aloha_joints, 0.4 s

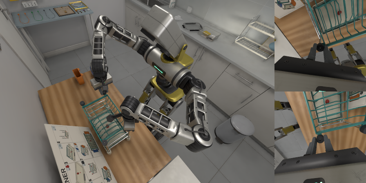R joints 127 28 -120 99 -59 77 149, 435 -114 218, 0 0 -100, 100 -1 0, 25. L joints 99 40 -83 101 -81 101 -153, 437 156 217, 0 0 -100, -58 -81 0, 23. Torso joints 377. Base. Camera 590 359 852, -41 -45 -79, -80 60 7
[1.722, 0.695, -1.454, 1.763, -1.414, 1.756, -2.672, 0.21, 2.208, 0.486, -2.087, 1.725, -1.036, 1.336, 2.606, 0.22, 0.377, 0.000, 0.000, 0.000]

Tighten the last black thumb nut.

[1.722, 0.695, -1.454, 1.763, -1.414, 1.756, -2.672, 0.32, 2.208, 0.486, -2.087, 1.725, -1.036, 1.336, 2.606, 0.32, 0.377, 0.000, 0.000, 0.000]
